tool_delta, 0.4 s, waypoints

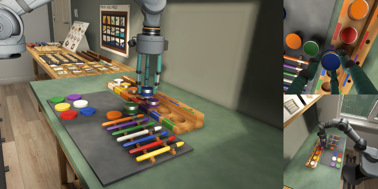R 33 261 790, -1 100 0, -5 0 100, 50. Base. Camera 1158, 2 34 94, 100 -5 0

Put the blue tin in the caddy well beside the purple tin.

R436456515500499500491
